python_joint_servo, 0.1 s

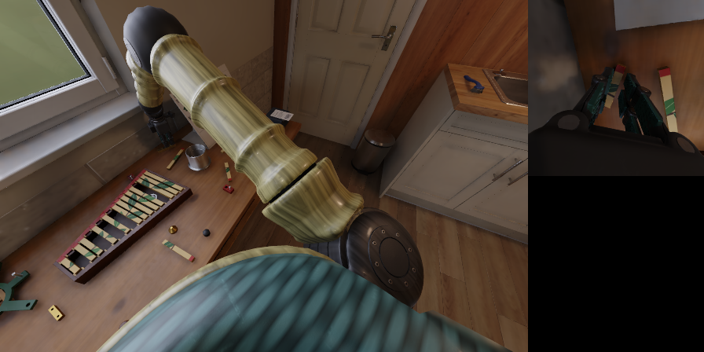R joints 115 0 -4 64 4 -40 90, 994 -261 778, 19 -2 -98, -98 8 -19, 21. Torso joints 549. Base. Head -46 49. Camera 105 -56 1394, 46 -47 -76, -72 -70 0
arm.servo_j([2.003, 0.005, -0.068, 1.120, 0.072, -0.697, 1.576])
arm.gripper.move(0.021)
torso.move(0.549)
base.move(0.000, 0.000, 0.000)
head.move(-0.798, 0.859)

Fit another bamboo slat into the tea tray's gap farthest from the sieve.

arm.servo_j([2.001, 0.005, -0.068, 1.122, 0.071, -0.688, 1.573])
